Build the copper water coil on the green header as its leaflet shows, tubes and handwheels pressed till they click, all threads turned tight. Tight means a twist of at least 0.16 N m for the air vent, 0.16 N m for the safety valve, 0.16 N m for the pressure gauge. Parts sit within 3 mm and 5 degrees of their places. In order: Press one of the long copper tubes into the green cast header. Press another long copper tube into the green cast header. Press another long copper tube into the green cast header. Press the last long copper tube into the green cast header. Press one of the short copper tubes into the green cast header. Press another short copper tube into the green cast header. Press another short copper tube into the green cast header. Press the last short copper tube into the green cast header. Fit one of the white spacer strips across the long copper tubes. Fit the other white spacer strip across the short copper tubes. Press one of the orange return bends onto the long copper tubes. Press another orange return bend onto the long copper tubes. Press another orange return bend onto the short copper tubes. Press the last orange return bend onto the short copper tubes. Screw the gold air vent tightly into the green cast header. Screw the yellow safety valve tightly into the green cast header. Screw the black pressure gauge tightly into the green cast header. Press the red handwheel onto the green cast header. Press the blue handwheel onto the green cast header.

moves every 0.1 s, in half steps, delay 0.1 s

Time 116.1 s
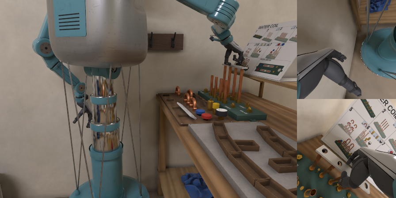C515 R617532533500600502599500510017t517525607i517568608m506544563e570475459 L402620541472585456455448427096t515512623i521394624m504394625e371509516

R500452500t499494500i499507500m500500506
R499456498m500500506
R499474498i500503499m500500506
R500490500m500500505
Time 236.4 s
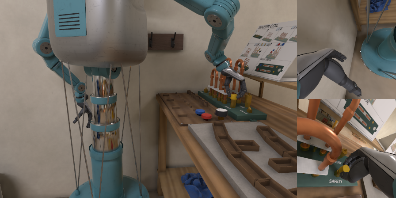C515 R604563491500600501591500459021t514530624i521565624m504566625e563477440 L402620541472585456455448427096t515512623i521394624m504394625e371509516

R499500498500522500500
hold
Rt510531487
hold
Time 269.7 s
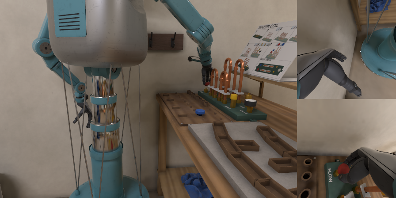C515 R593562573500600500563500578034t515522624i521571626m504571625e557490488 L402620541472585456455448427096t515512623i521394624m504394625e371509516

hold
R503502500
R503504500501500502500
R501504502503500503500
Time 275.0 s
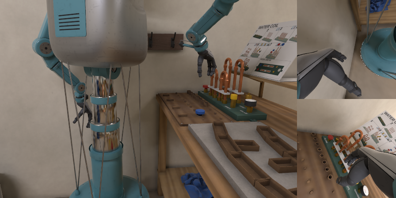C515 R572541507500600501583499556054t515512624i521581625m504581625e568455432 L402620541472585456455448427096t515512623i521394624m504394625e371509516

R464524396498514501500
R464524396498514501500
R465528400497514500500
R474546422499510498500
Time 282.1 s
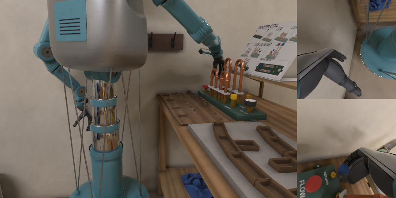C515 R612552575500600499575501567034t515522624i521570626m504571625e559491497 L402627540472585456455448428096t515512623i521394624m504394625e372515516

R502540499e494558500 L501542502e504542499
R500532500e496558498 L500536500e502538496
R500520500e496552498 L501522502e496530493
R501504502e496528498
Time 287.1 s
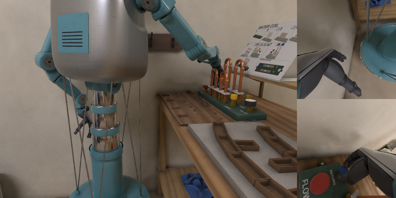C515 R610562576501600502574498567038t519518624i521570624m504572624e556509496 L402637541472585456455448427096t515512623i521394624m504394625e373525515

R421458465t498494501m500508501
R416460465t497497501
R413462462497500503500t498500500
R413462462m501501500
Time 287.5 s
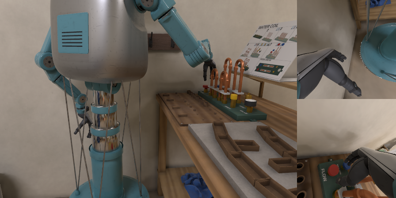C515 R593554568501600502574498567055t516511624i521581625m503581625e554515483 L402637541472585456455448427096t515512623i521394624m504394625e373525515

R417462464
R423466467
R439472473
R457482482
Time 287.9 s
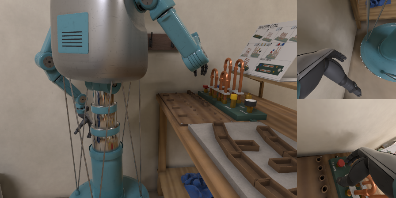C515 R577546561500600501574499567054t516512624i521581625m504582625e551519475 L402637541472585456455448427096t515512623i521394624m504394625e373525515

R478490490
R492498497
R500500500498500501500
hold
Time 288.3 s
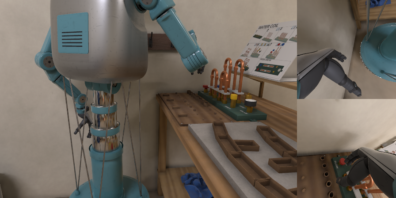C515 R573544559500600501574500567054t516512624i521581625m504582625e550520473 L402637541472585456455448427096t515512623i521394624m504394625e373525515

hold
hold
hold
hold
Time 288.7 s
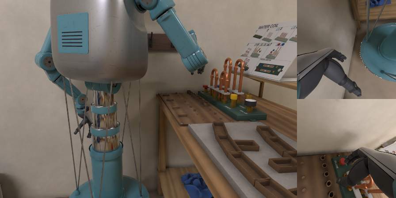C515 R573544559500600500574500567054t516512624i521581625m504582625e550520473 L402637541472585456455448427096t515512623i521394624m504394625e373525515

hold
hold
hold
hold
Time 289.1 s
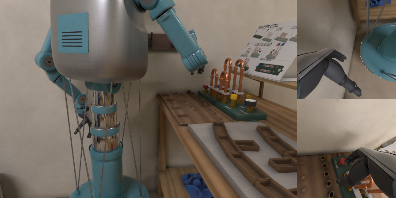C515 R573544559500600500574500567054t516512624i521581625m504582625e550520473 L402637541472585456455448427096t515512623i521394624m504394625e373525515

done
